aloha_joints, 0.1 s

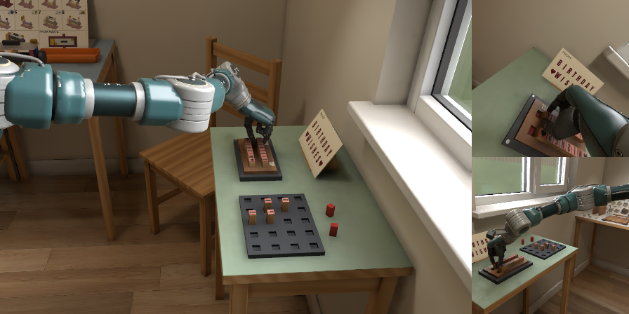R joints 76 22 -91 57 43 -72 88, 732 -160 43, 2 0 -100, 76 -65 1, 7, tips 15 31 124, 16 62 126, 7 45 62, -10 42 56, -22 41 51. Torso joints 668. Base. Camera -125 -894 687, 61 59 -53, 71 -71 3
[1.326, 0.376, -1.589, 0.997, 0.759, -1.257, 1.539, 0.08, 0.015, 0.031, 0.124, 0.016, 0.062, 0.126, 0.007, 0.045, 0.062, -0.010, 0.042, 0.056, -0.022, 0.041, 0.051, 0.668, 0.000, 0.000, 0.000]

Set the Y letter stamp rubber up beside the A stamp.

[1.326, 0.376, -1.590, 0.997, 0.758, -1.257, 1.539, 0.11, 0.015, 0.029, 0.124, 0.015, 0.065, 0.126, 0.007, 0.045, 0.062, -0.010, 0.042, 0.056, -0.021, 0.041, 0.051, 0.668, 0.000, 0.000, 0.000]
